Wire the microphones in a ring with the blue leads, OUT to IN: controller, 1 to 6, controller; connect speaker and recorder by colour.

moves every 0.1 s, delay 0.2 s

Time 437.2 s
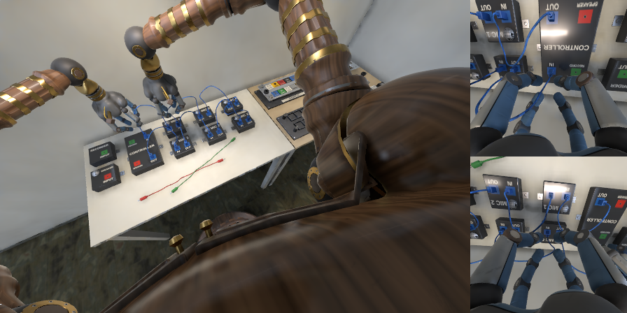C561 R428635383497600508402495520036t500472679i527500679m500528679r472500679e529529379 L374647377514599508470512405036t500528679i529499679m501473678r472501679e341568270

R553503467511493487500e507507503 L528490457501499497500
R551508470511493486500e500514504 L533499450501500497500e487504466
R548514476511493486500e492513503 L535502448501500496500e488506465
R544527487511493485500e480512501 L536505447501500496500e490509466
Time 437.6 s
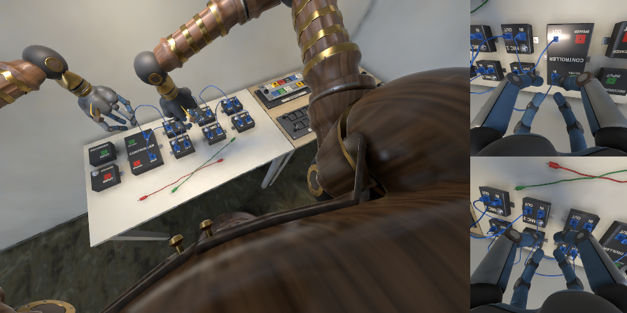C561 R451635370512596526401509510036t500472679i527500679m500528679r472500679e536528380 L381635364517598510472514405035t500528679i528499679m500473678r472500679e336562258

R540539496510493484500e472518501 L537506447501500496500e492510467
R537547501510494484500e468528502 L537509448501500496500e493512468
R535549504510494485500e467534501 L536512449500500496500e494515470
R531544504509495486500e470534500 L535518450500500496500e496519471
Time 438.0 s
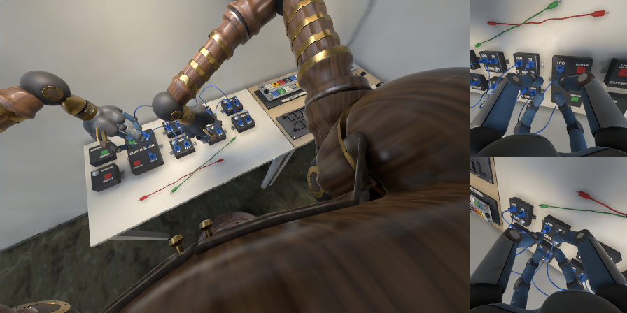C561 R471646365527586543404529502036t500472679i527500679m500528679r472500679e530534381 L397637342521597513473518406035t500528679i528499679m500473678r472500679e331564242

R526536503507496488500e475531499 L535524451501500496500e498523472
R517524501505497493500e483522499 L534526453501500496500e500525475
R508512500502499497500 L532525456501500496500e502526476
R504504500 L526520466e502522483
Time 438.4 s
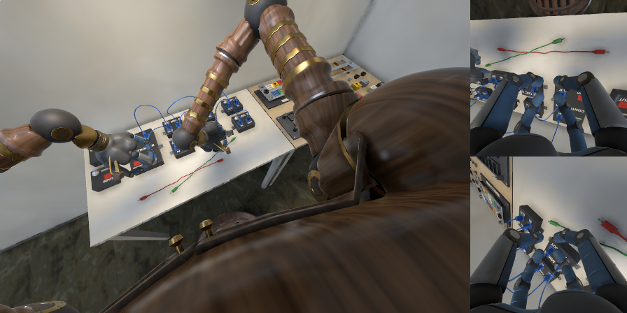C561 R485664368540572557412548500036t500472679i527500679m500528679r472500679e518547381 L412644320526595515474522406035t500528679i528499679m500473678r472500679e329571228

R502501500500500499500 L518514476500500498500e502515488
L510507488
L504502496
hold
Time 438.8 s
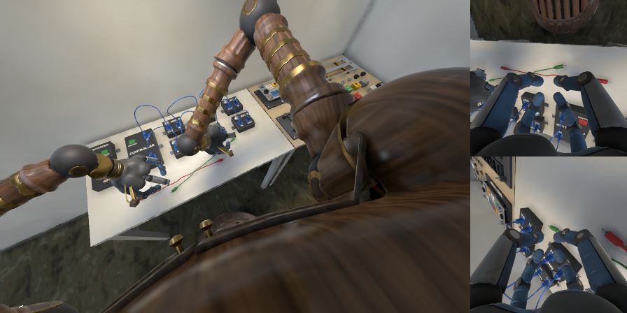C561 R487667368541570559414551500036t500472679i527500679m500528679r472500679e516550381 L423653306530594517476524406035t500528679i528500679m500473678r472500679e330580220

R501500499
L501499500
hold
hold
